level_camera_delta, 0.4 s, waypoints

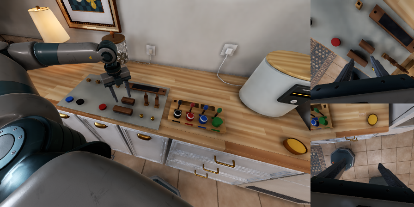R 526 277 -15, 0 100 0, 87 0 -50, 128. L -185 471 443, 1 100 0, 86 -1 50, 64. Base. Head 30 50. Camera 1503, 0 77 64, 100 0 0

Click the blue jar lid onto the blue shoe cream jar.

R500500500500500500500 L332516534500500501500 B500500500
